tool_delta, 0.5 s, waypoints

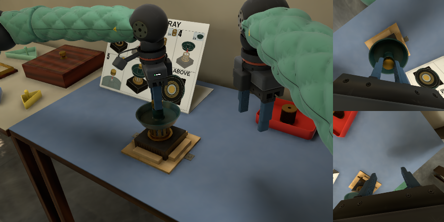R 162 373 527, 0 100 0, 31 0 -95, 68. L -54 414 675, 0 100 0, -22 0 98, 29. Base. Camera 570, -4 55 83, 100 7 0

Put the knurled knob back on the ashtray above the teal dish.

R500500500 L501500501500500479515 B500500500
